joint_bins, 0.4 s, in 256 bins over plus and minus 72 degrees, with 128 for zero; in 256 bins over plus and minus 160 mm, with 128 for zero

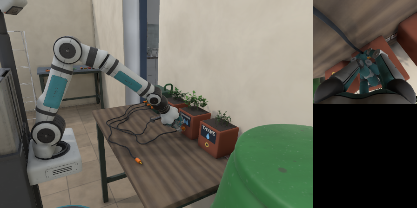R joints 13 13 114 26 18 -34, 668 -105 850, 61 0 -79, 79 0 61, 23, tips 0 32 90, 8 -2 146, -8 -14 107, 3 -11 124, -11 -3 147. Torso joints 460. Base. Camera 94 -908 1338, 45 83 -34, 88 -47 2

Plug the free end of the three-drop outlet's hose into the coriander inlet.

128 128 129 129 128 127 50 128 128 128 128 126 128 128 128 128 128 128 128 127 126 129 128 128 128 128
